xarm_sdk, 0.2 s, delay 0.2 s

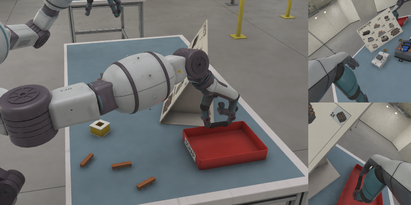R 1014 4 75, 0 1 -100, 93 36 0, 33, tips 22 21 153, 22 94 155, 9 56 79. L 465 627 240, 0 0 -100, -100 0 0, 119, tips 21 14 152, 30 -130 154, 6 -130 154. Base. Camera 949 -972 676, -13 86 -49, 99 15 0
right.set_servo_cartesian([1014.2, 3.8, 75.0, 179.8, -0.3, 111.3])
right.set_gripper_position(238)
right.move_thumb(21.6, 21.2, 153.1)
right.move_index(21.8, 94.1, 154.7)
right.move_middle(8.8, 55.9, 78.6)
left.set_servo_cartesian([465.2, 627.0, 240.3, 180.0, 0.0, -90.0])
left.set_gripper_position(850)
left.move_thumb(21.4, 13.5, 151.9)
left.move_index(29.9, -129.6, 153.6)
left.move_middle(5.8, -130.1, 154.5)
base.move(0.0, 0.0, 0.0)

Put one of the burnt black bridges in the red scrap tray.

right.set_servo_cartesian([1020.5, 5.4, 72.2, 179.7, -0.2, 111.3])
right.set_gripper_position(130)
right.move_thumb(22.7, 36.0, 151.1)
right.move_index(23.4, 80.4, 152.8)
right.move_middle(8.8, 55.9, 78.5)
left.set_servo_cartesian([464.9, 627.1, 240.3, 180.0, 0.0, -90.0])
base.move(0.1, -0.1, 0.0)
